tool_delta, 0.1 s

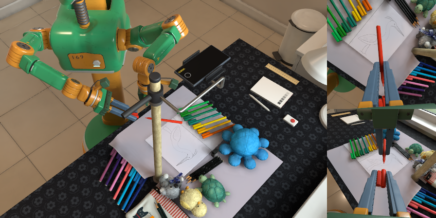R -110 917 655, 82 56 -6, -4 -5 -100, 19. L -24 923 648, 16 98 -14, -2 -14 -99, 8. Camera 1810, 0 80 60, 100 0 0

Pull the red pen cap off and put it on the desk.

R495503497500500500481 L502500502500500502492
